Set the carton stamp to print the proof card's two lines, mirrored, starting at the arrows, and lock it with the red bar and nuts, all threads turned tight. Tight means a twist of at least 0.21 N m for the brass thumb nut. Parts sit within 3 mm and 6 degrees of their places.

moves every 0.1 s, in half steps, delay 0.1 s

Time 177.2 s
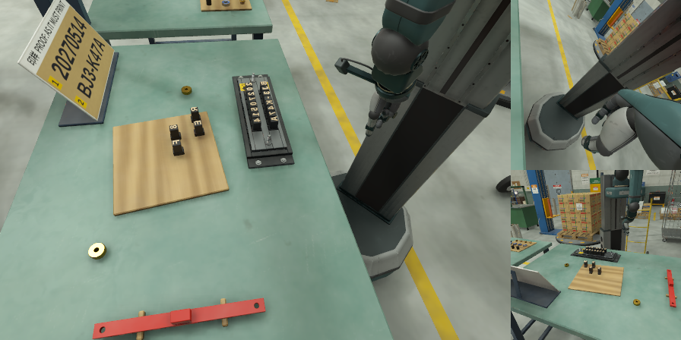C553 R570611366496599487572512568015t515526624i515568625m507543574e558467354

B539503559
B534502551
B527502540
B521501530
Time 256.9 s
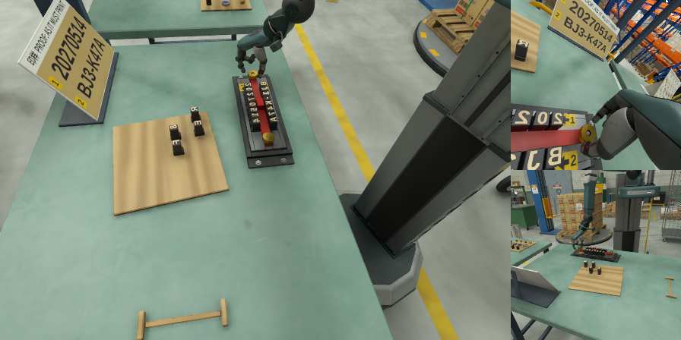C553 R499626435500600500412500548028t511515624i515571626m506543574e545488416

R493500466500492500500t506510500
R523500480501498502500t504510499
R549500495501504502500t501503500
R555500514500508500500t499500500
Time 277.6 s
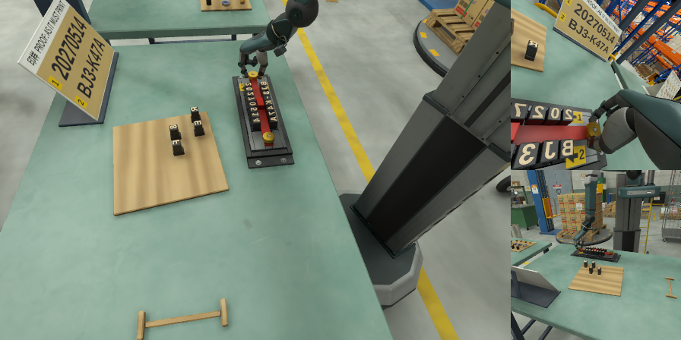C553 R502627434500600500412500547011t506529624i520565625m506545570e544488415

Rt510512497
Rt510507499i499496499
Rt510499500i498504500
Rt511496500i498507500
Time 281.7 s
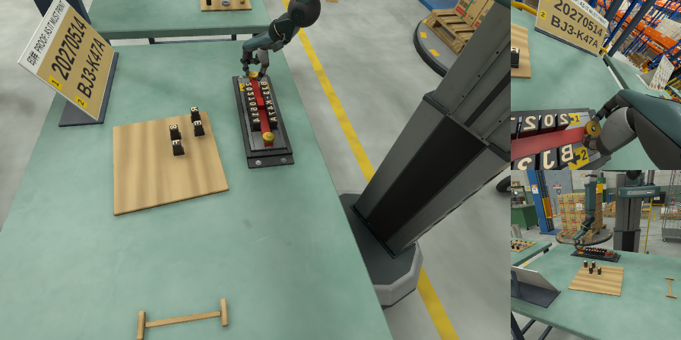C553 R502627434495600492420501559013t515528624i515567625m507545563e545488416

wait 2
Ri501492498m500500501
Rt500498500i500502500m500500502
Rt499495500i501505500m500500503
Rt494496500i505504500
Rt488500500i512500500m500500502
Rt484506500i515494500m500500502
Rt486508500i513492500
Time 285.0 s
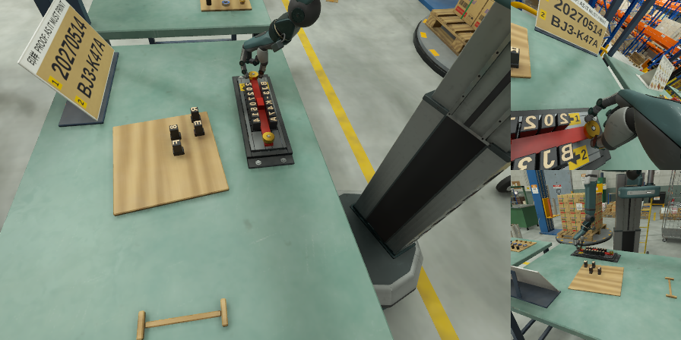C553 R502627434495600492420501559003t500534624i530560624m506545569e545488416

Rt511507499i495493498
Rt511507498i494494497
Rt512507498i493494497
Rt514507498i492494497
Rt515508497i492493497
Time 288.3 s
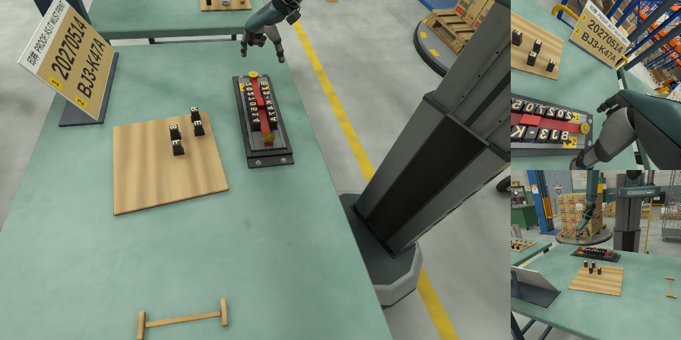C553 R508606426516599503406514532066t515492624i515603625m507544574e549467410

R522464463506458475500
R515476474503472484500
R508486485503484491500
R504496492501492496500
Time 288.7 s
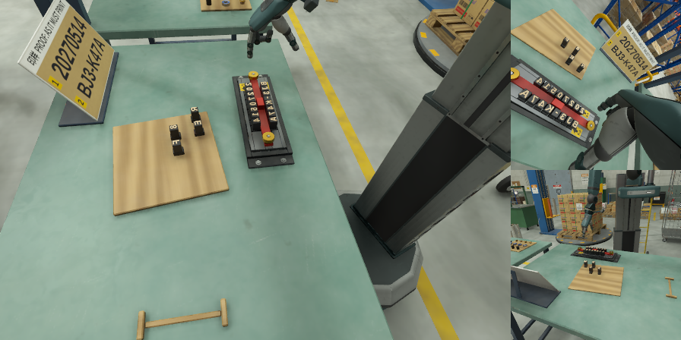C553 R513599420528595514404527506072t515488623i516606624m507544574e551457404

hold
hold
hold
hold
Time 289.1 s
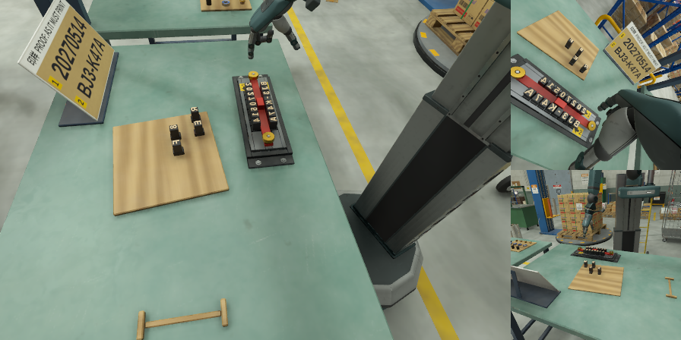C553 R514599419529595515404528504072t515488623i516606623m507544574e551457403

hold
hold
hold
hold
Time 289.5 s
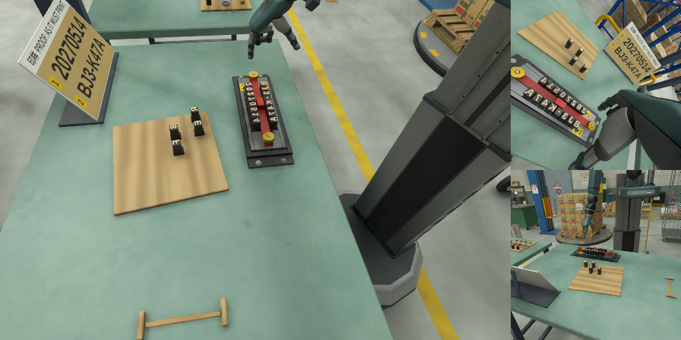C553 R514599419529595515404528504072t515488623i516606623m507544574e551457403

hold
hold
hold
hold
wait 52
done
